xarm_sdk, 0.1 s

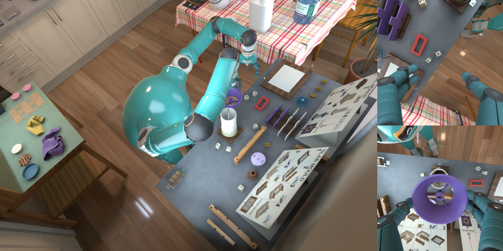R 372 52 357, 0 0 -100, 36 93 0, 97, tips 0 -60 145, 12 55 146, -12 55 146. L 419 315 227, 0 0 -100, -100 -1 0, 85, tips 0 52 146, 12 -51 147, -12 -51 147. Base. Camera 481 -559 1173, -28 45 -85, 95 24 -18
right.set_servo_cartesian([372.5, 51.6, 356.7, 179.9, -0.1, 158.7])
right.set_gripper_position(656)
right.move_thumb(0.0, -59.5, 145.0)
right.move_index(11.5, 54.7, 146.3)
right.move_middle(-11.5, 55.0, 146.1)
left.set_servo_cartesian([419.5, 315.3, 226.6, 179.9, -0.2, -89.6])
left.set_gripper_position(574)
left.move_thumb(0.0, 51.7, 146.0)
left.move_index(11.5, -50.6, 146.8)
left.move_middle(-11.5, -50.6, 146.9)
base.move(0.0, 0.0, 0.0)

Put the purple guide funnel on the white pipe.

right.set_servo_cartesian([367.6, 51.7, 354.7, 179.8, -0.1, 158.6])
right.set_gripper_position(558)
right.move_thumb(0.0, -54.5, 145.3)
right.move_index(11.5, 51.9, 146.5)
right.move_middle(-11.5, 51.2, 146.4)
left.set_servo_cartesian([419.5, 315.5, 226.5, 180.0, -0.3, -89.6])
left.set_gripper_position(575)
left.move_thumb(0.0, 51.8, 146.0)
left.move_index(11.5, -50.9, 146.8)
left.move_middle(-11.5, -51.2, 146.8)
